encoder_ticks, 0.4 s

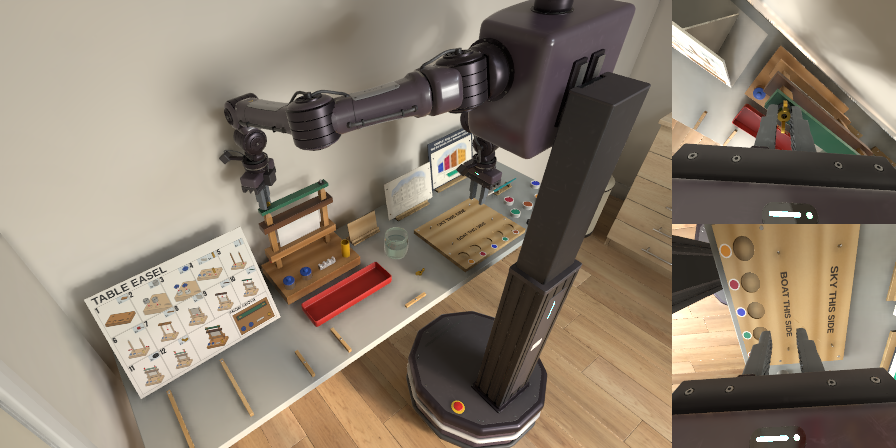R joints 73 13 -131 119 -56 -35 -79, 193 -72 932, 0 -2 -100, 100 0 0, 28. L joints 75 73 -88 70 -76 0 122, 454 542 1063, 0 0 -100, 58 -82 0, 14. Torso joints 943. Base. Camera -463 873 1797, 64 -39 -66, -57 -82 -7
2883,2199,553,3399,1406,1652,1153,28,2899,2877,1044,2847,1182,2048,3441,14,943,0,0,2048

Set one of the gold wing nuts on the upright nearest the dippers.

2883,2199,552,3398,1407,1652,1152,28,2950,2877,970,2854,1199,2069,2887,0,944,0,0,2048
